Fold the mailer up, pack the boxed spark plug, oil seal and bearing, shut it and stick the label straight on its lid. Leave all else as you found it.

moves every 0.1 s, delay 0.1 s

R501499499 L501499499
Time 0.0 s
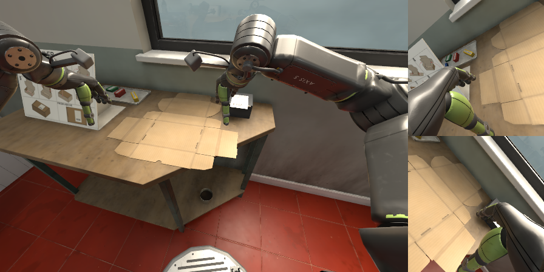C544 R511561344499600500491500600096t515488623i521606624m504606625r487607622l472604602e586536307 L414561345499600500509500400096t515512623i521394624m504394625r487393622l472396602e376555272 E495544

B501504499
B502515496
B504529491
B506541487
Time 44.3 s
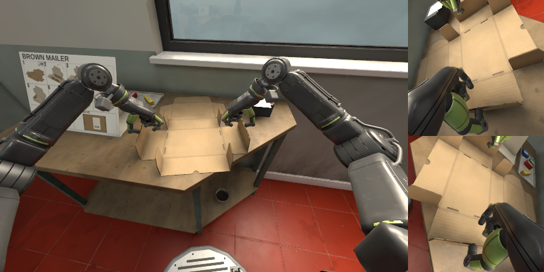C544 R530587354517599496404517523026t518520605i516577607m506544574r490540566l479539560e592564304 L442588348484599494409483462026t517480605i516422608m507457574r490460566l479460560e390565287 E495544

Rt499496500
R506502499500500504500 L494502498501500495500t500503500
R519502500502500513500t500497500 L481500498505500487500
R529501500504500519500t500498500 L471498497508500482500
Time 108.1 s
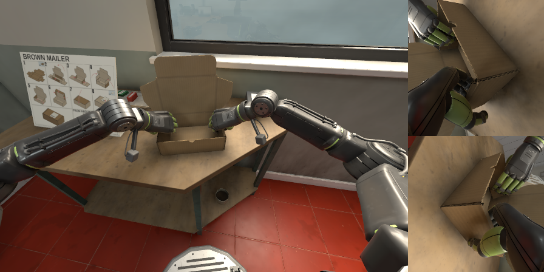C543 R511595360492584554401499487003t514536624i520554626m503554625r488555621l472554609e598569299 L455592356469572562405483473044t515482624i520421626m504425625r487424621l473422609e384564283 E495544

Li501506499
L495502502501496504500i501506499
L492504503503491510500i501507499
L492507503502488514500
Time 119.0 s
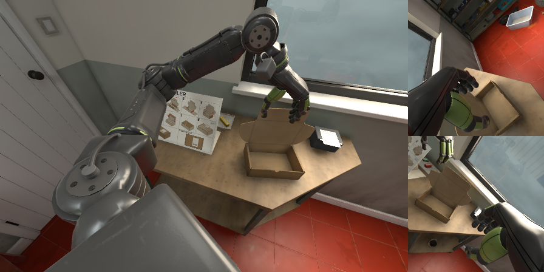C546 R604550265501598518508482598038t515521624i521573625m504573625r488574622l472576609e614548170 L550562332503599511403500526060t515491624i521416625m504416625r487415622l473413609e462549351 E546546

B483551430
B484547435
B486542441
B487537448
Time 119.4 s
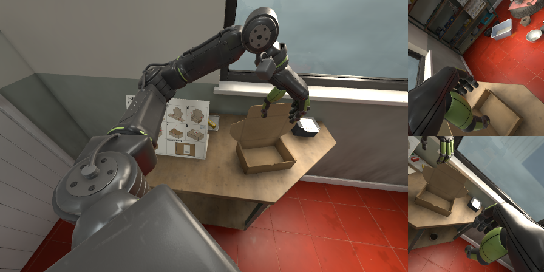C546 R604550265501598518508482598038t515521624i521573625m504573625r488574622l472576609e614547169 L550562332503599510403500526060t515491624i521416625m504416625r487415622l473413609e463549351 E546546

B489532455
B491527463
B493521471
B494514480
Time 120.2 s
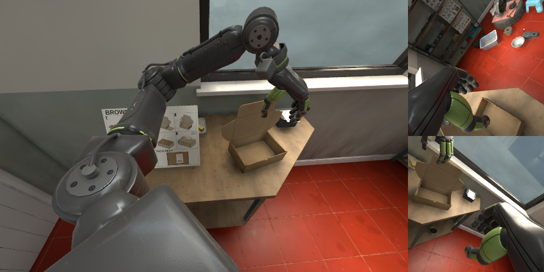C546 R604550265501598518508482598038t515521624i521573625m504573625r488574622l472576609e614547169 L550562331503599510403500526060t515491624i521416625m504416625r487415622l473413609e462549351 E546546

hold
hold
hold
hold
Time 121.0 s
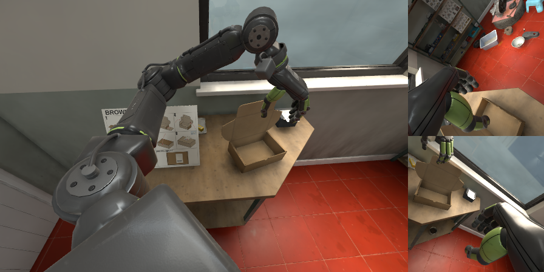C546 R604550265501598518508482598038t515521624i521573625m504573625r488574622l472576609e613547169 L550562331503599511403500526060t515491624i521416625m504416625r487415622l473413609e461549351 E546546

B490524468
B485537452
B481545442
B481547440
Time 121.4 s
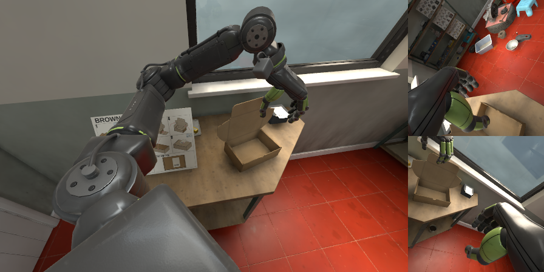C546 R603551265501598518508482598038t515521624i521573625m504573625r488574622l472576609e615547172 L548561332503599511403500526060t515491624i521416625m504416625r487415622l473413609e458549350 E546546

B482543444
B486534455
B491521471
hold
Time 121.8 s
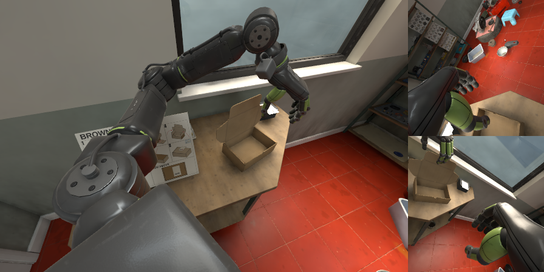C546 R605550265502598518508482598038t515521624i521573625m504573625r488574622l472576609e617547170 L550561331504599510403501526060t515491624i521416625m504416625r487415622l473413609e464549349 E546546

hold
hold
hold
hold
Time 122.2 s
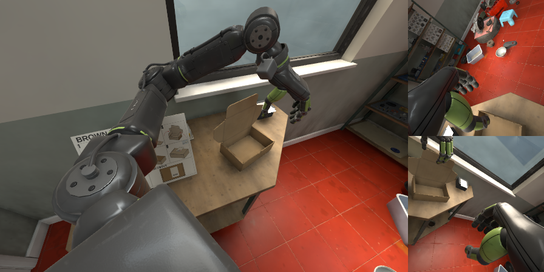C546 R604551265501598518508482598038t515521624i521573625m504573625r488574622l472576609e612548169 L550562331503599511403500526060t515491624i521416625m504416625r487415622l473413609e461549351 E546546

hold
hold
hold
hold
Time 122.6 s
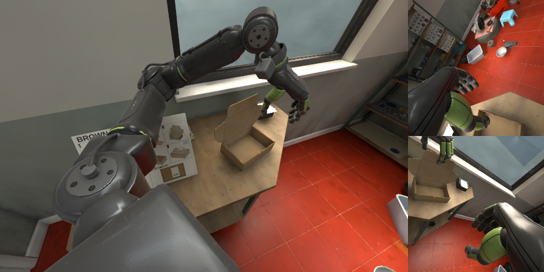C546 R604550265501598518508482598038t515521624i521573625m504573625r488574622l472576609e614547169 L550561331503599510403500526060t515491624i521416625m504416625r487415622l473413609e462549351 E546546

hold
hold
L497499503500499500500
L495499510501497501500e494496500
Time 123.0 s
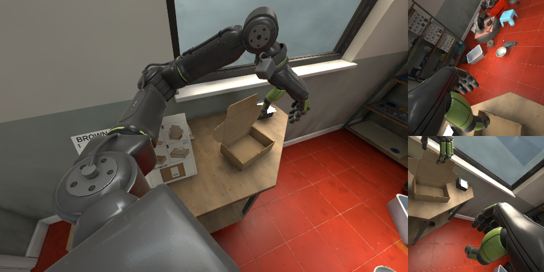C546 R604550265501598518508482598038t515521624i521573625m504573625r488574622l472576609e613547169 L550562331503599510403500526060t515491624i521416625m504416625r487415622l473413609e461549351 E546546

L493499518501494503500e490491500
L489498527501490504500e487487499
L484498536501487504500e482486498
L478498544501485504500e476483496
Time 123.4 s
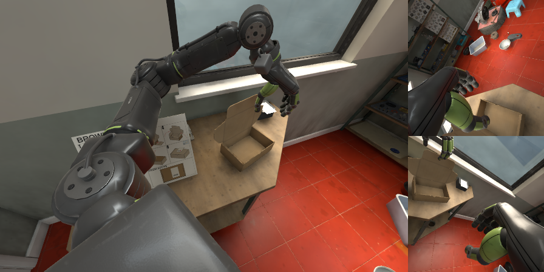C546 R604551265501598518508482598038t515521624i521573625m504573625r488574622l472576609e613547169 L546562341497599512401495514060t515491624i521416625m504416625r487415622l473413609e458545351 E546546

L471495550501482504500e475481495
L463495555500479503500e470484493
L455495559499477502500e467485491
L446497560498475502500e466488489
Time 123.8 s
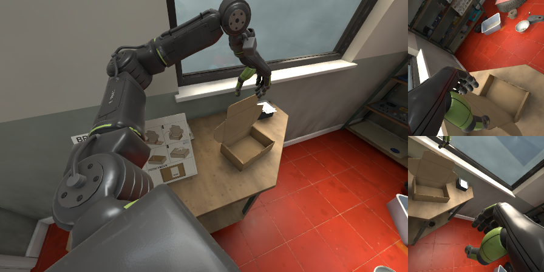C546 R604550265501598518508482598038t515521624i521573625m504573625r488574622l472576609e613547169 L532560364489599509401490486060t515491624i521416625m504416625r487415622l473413609e446538348 E546546

L439498557497474501500e467491488
L434501553495475499500e465497486
L432505547494475497500e467502486
L432509540494476497500e469507486
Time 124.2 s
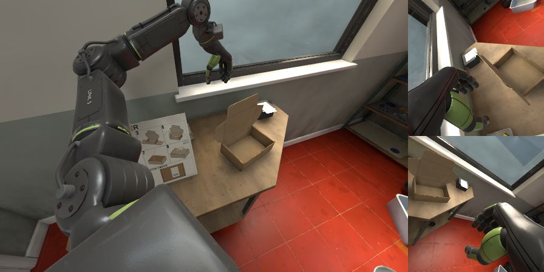C546 R604550265501598518508482598038t515521624i521573625m504573625r488574622l472576609e613547169 L505561388488599497414488451060t515491624i521416625m504416625r487415622l473413609e431535343 E546546

L436513532494479497500e473510487
L441517525493481496500e477510488
L449519519493483496500e482511490
L458518513494486496500e485513491
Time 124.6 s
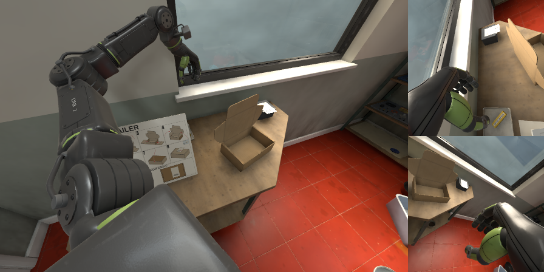C546 R604550265501598518508482598038t515521624i521573625m504573625r488574622l472576609e614547169 L479568401497599484433486428060t515491624i521416625m504416625r487415622l473413609e419539337 E546546

L466517508495489497500e489512494
L475514505496492498500e492508494
L485509502498495499500
L493503500499497500500
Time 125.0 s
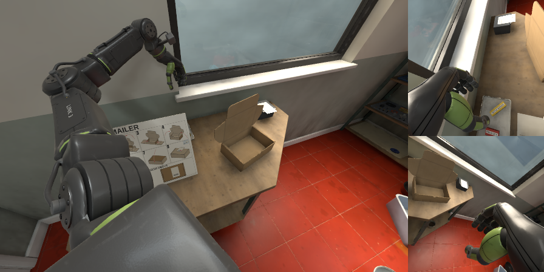C546 R604550265501598518508482598038t515521624i521573625m504573625r488574622l472576609e614547169 L466575405505597476443483419060t515491624i521416625m504416625r487415622l473413609e414543334 E546546

L498500499500499500500
hold
L500498498
hold
L500507498t500494500i500505500m500505500r500505500l500506500
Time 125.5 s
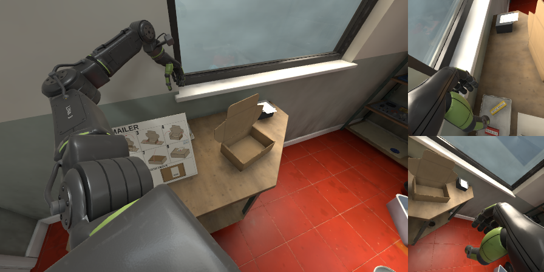C546 R604550265501598518508482598038t515521624i521573625m504573625r488574622l472576609e614547169 L465576405505597476445483418060t515491624i521416625m504416625r487415622l473413609e413544334 E546546

L501527498
L502543498i500505500m500505500r500505500
L502546499t500499500i500501500m500501500r500504500l499502500
L501546499500500500500t500492500i500504500m500502500
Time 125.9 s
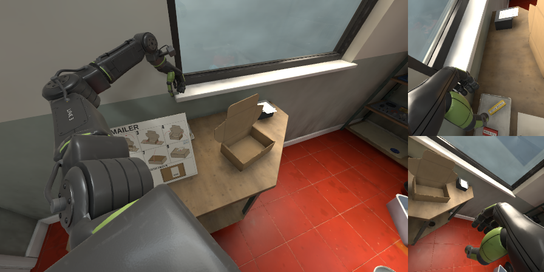C546 R604550265501598518508482598038t515521624i521573625m504573625r488574622l472576609e614547169 L465587405505597476445483419050t515486624i521421625m504421625r487420622l473419609e412548333 E546546

L501546498t500498500i500502500m500502500
L501547498t500492499i500505499m500503499
L502546498t500502500i500500501m500501500
L502546499i500499500
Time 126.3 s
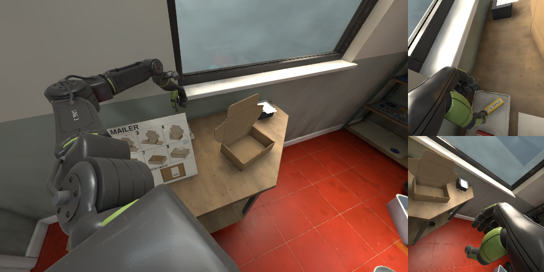C546 R604550265501598518508482598038t515521624i521573625m504573625r488574622l472576609e614547169 L466608405505597476444482419043t515481624i521424625m504423625r487422622l472420609e411550333 E546546

L501546499
L501537499
L500517499
hold
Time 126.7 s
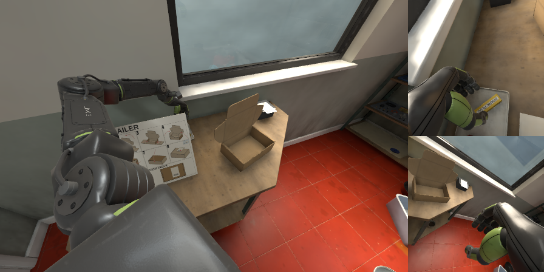C546 R604550265501598518508482598038t515521624i521573625m504573625r488574622l472576609e614547169 L466627405505597476444482419045t515483624i521423625m504423625r487422622l472420609e416549336 E546546

hold
L500498498
L500505498
L501520498500499500500
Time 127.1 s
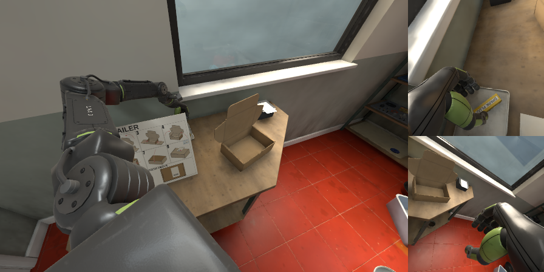C546 R604550265501598518508482598038t515521624i521573625m504573625r488574622l472576609e614547169 L466628405505597476444483419045t515483624i521423625m504423625r487422622l472420609e416549336 E546546

Re501500501 L501529498e511506508
Re501500501 L500530498e511510507
L499527498e510511505
L500521499e509511504
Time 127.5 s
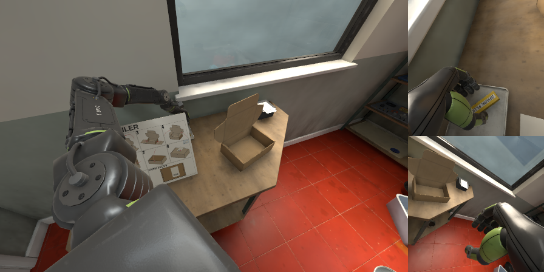C546 R604550265501598518508482598038t515521624i521573625m504573625r488574622l472576609e614547169 L466639404505597476445482418045t515483624i521423625m504423625r487422622l472420609e420551339 E546546

L500517499e507510503
L501516498e507509503
L500513498e505508502
hold
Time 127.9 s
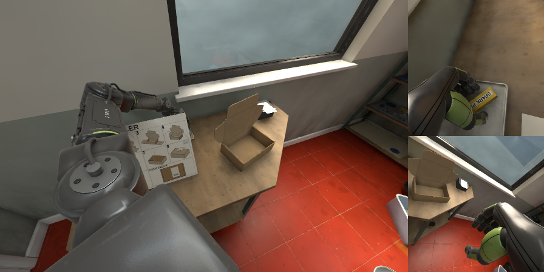C546 R604550265501598518508482598038t515521624i521573625m504573625r488574622l472576609e614547169 L467648404505597476445483418045t515483624i521423625m504423625r487422622l472420609e423556340 E546546

L500500499
hold
Lt500489500i500510500m500511500r500511500l500511500
Lt500488500i500511500m500512500r500512500l500513500
Lt500488500i500511500m500512500r500513500l500512500
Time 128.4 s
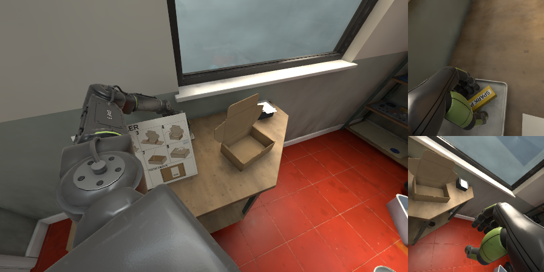C546 R604550265501598518508482598038t515521624i521573625m504573625r488574622l472576609e614547169 L466650404505597476445483418042t515482624i521424625m504425625r487424622l472422609e424557341 E546546

Lt500490500i500511500r500506500
Lt500497500i500504500m500505500r500506500l500505500
Lt500495498i500502499m500502499l500504500
Lt502479492i499509496m500505497
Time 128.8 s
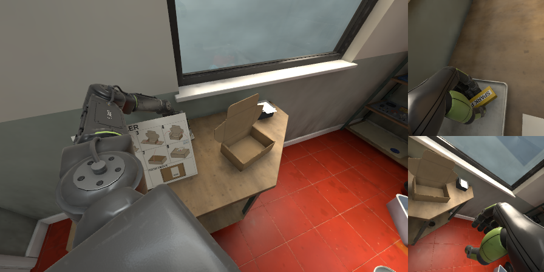C546 R604550265501598518508482598038t515521624i521573625m504573625r488574622l472576609e614547169 L466650404505597476445483418022t515472625i521435626m504436626r487437622l472434609e424557341 E546546

Lt504465485i499517494m500508496
L500493499t505462482i499520492m500511495r501507498
L500482499i499522492m501512495r501508497l500502500
L500472499t504464483i499524491m501514495
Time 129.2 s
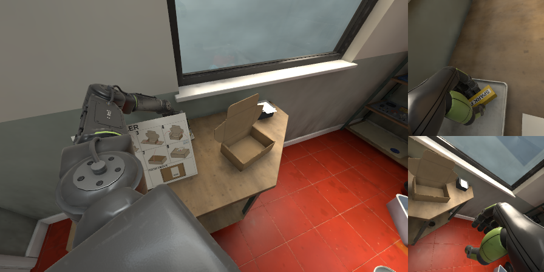C546 R604550265501598518508482598038t515521624i521573625m504573625r488574622l472576609e614547169 L466650404505597476445483418018t516468623i521434625m504436625r487438622l472437609e423557340 E546546

L500465499m501513495
L500461499t501464483
L500460499t501465483r501504498
L500467499t500466484i500523491m501511495
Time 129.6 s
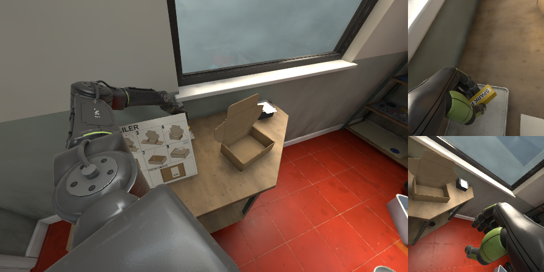C546 R604550265501598518508482598038t515521624i521573625m504573625r488574622l472576609e614547169 L466636404505597476445483418017t518468624i520434625m504437625r487441621l472439609e417553337 E546546

L500482498t500467485i500522492
Lt500468485r500504499
Lt499469486r500503499
Li500521493m500510496
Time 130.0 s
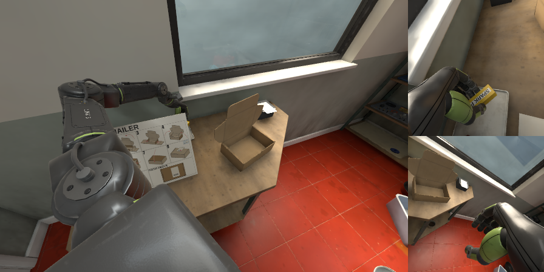C546 R604550265501598518508482598038t515521624i521573625m504573625r488574622l472576609e614547169 L466628404505597476445483418018t517468624i520434625m504437625r488441621l472439609e414552335 E546546

Lr501504498
hold
L501497498t499470487
L501497497
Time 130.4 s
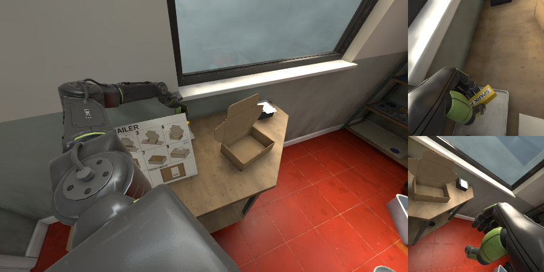C546 R604550265501598518508482598038t515521624i521573625m504573625r488574622l472576609e614547169 L466628404505597476445483418018t516468624i520434626m504437625r488440621l472439609e414552335 E546546

Lt499471488i500520493r500504499
hold
hold
L511478491500496506500t499472488i500519493
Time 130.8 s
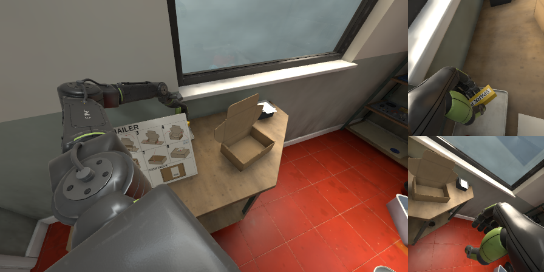C546 R604550265501598518508482598038t515521624i521573625m504573625r488574622l472576609e614547169 L467627404505597476445483418018t516469624i520434626m503437625r487440622l472439609e414552335 E546546

L521458483500492512500
L527447479502492513500t499472489
L529448476502493512500t499471488r501505498
L533453472501497508500
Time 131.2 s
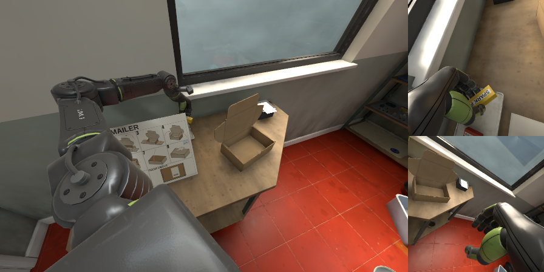C546 R604550265501598518508482598038t515521624i521573625m504573625r488574622l472576609e614547169 L474614398495597477455477414018t515469624i520435625m503437625r487439622l472439609e413551334 E546546

L537460468501503502500
L540465464502508498500
L542468460502510495500
L543470459502511494500e510490505
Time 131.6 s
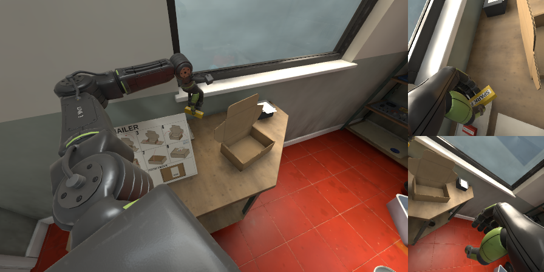C546 R604550265501598518508482598038t515521624i521573625m504573625r488574622l472576609e614547169 L489596386490597480454478414018t515469624i520435625m504437625r488439622l472439609e416548336 E546546

L543471459502512494500e512488507
L544473461501512494500e515488509
L542478462500511494500e519488510
L541489466500511496500
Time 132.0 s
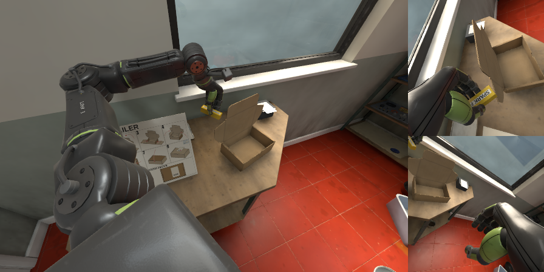C546 R604550265501598518508482598038t515521624i521573625m504573625r488574622l472576609e614547169 L508584369495599485438485423018t515469624i520435625m504437625r488439622l472439609e421543339 E546546

L539504470499510499500
L536522476497509503500
L535536482495508505500
L533544490495505505500e542502513
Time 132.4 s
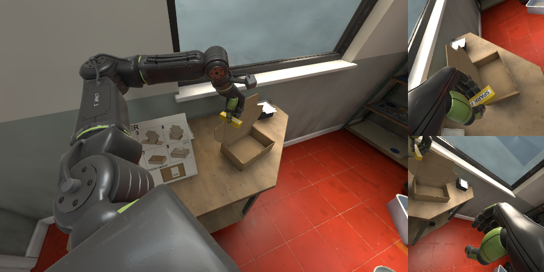C546 R604550265501598518508482598038t515521624i521573625m504573625r488574622l472576609e614547169 L525586356494598484427485433018t515469624i520435625m504437625r488439622l472439609e433540345 E546546

L531545497496501504500e539504510
L528542506497497501500e535510508
L526539515498493498500e530514506
L525535522500489495500e527515504
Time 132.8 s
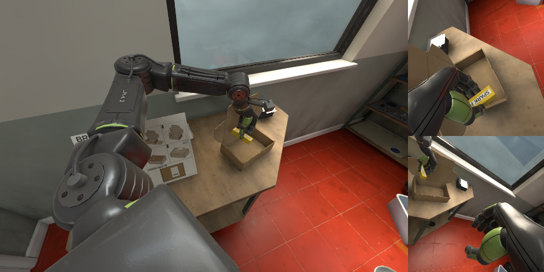C546 R604550265501598518508482598038t515521624i521573625m504573625r488574622l472576609e613547169 L539605354487596477426475437018t515469624i520435625m504437625r488439622l472439609e450542349 E546546

L524534526501487494500e524515502
L524533528501486494500
L524532529501486494500
L517521521501490495500
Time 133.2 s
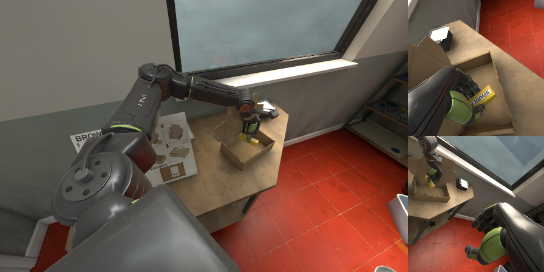C546 R604549265501598518508482598038t515521624i521573625m504573625r488574622l472576609e613547169 L551620364498597475437479425018t515469624i520435625m504437625r488439622l472439609e462547351 E546546

L506508509
hold
hold
hold
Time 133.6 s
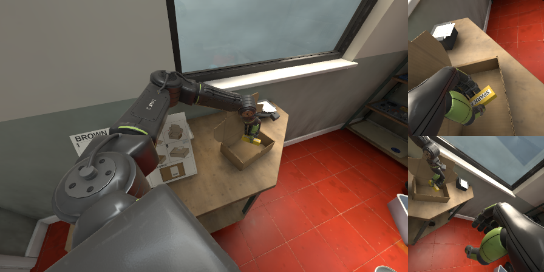C546 R604549265501598518508482598038t515521624i521573625m504573625r488574622l472576609e613547169 L556626369504597475442482420018t515469624i520435625m504437625r488439622l472439609e467551350 E546546

hold
L499500501
L499500502
L498499501
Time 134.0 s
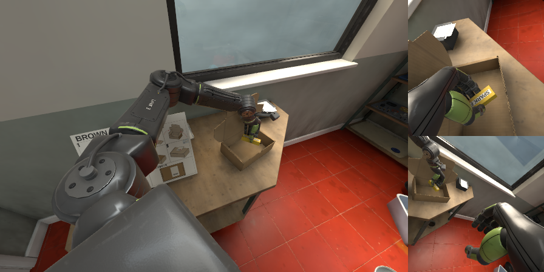C546 R604549265501598518508482598038t515521624i521573625m504573625r488574622l472576609e613547170 L556626370504597476443482420018t515469624i520435625m504437625r488439622l472439609e467551350 E546546

hold
hold
hold
Re499496499 L504513502e511504498
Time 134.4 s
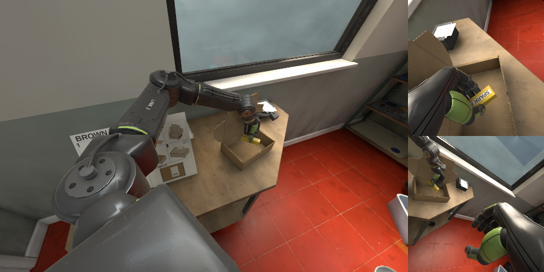C546 R604549265501598518508482598038t515521624i521573625m504573625r488574622l472576609e613547169 L555626370504597476443482420018t515469624i520435625m504437625r488439622l472439609e466551350 E546546

L508529505e518511497
L507536503
L501537500
L499529499
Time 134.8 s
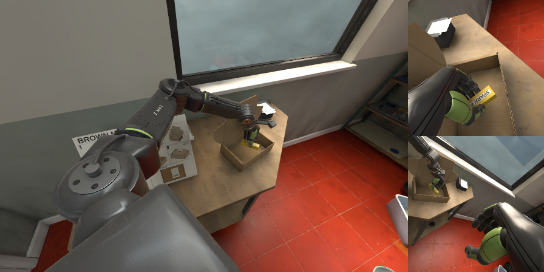C546 R604552265501598518508482598038t515521624i521573625m504573625r488574622l472576609e613548169 L558639372504597475443482420018t515469624i520435625m504437625r488439622l472439609e472558349 E546546

L498523499
L499517499
L499513499t499478492i500514496m501508497r500504499
L499507500t499492498i500505499m500503499r500501500
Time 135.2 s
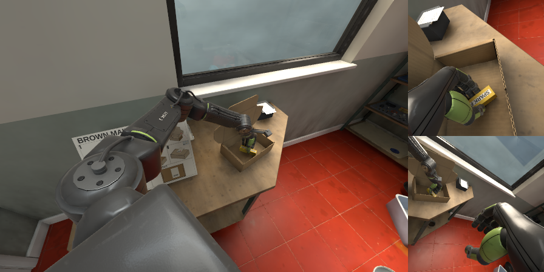C546 R604552264501598518508482598038t515521624i521573625m504573625r488574622l472576609e613548169 L558650371504597475442482420018t515469624i520435625m504437625r488439622l472439609e474565348 E546546

Lt500501500i500499500m500499500r500499500l500499500
L499501499t500502500i500496500m500496500r500496500l500496500
Lt500504499i500494500m500494500r500495500l500494500
Lt500507500i500491500m500491500r500490500l500490500
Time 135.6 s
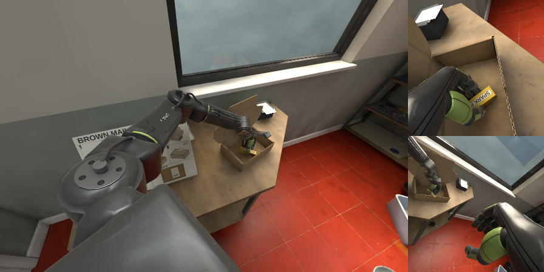C546 R604552265501598518508482598038t515521624i521573625m504573625r488574622l472576609e613548169 L558652372504597476442482420023t515473624i521434625m504436625r487438622l472438609e475566348 E546546

Lt500507500i500495500m500494500r500491500l500490500
Lt500504501i500499500
Lt500501500l500496500
Lt500499500
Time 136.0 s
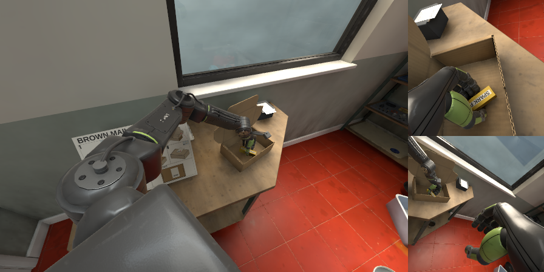C546 R604552265501598518508482598038t515521624i521573625m504573625r488574622l472576609e613548169 L558653372504597476443482420036t515479624i521427625m504428625r487428622l472427609e475566348 E546546

hold
hold
L499476500e497486504
L499453499500499500500t500506500i500494500m500494500r500494500l500494500e490473506
L496443496t500517500i500483500m500483500r500486500l501486500e484469505
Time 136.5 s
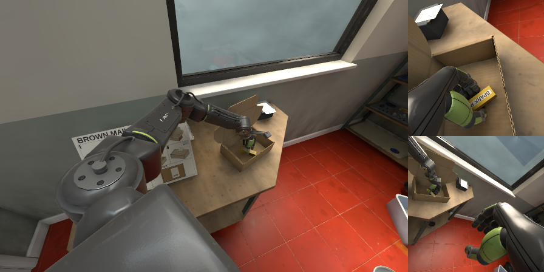C546 R604551265501598518508482598038t515521624i521573625m504573625r488574622l472576609e613548169 L558649371504597476443482420035t515478624i521428625m504428625r487427622l472426609e474563348 E546546

L491444491500499502500r500486500
L485446484499497504500t500512500r500488499
L478449477499496505500i500496500l500498500
L472448471499495506500l499497499
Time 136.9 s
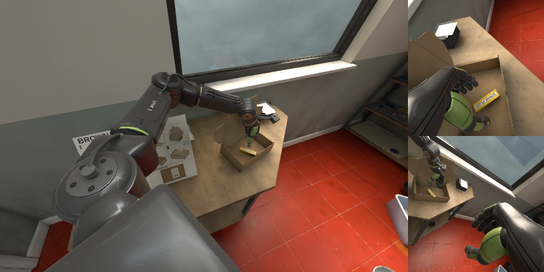C546 R604552265501598518508482598038t515521624i521573625m504573625r488574622l472576609e613549168 L554626368503597476446481418067t515494624i521412625m504412625r487413622l473412609e466551350 E546546

L468449468498494508500e478472497
L467451470498492507500
L465453476498491506500
L464454487499488504500
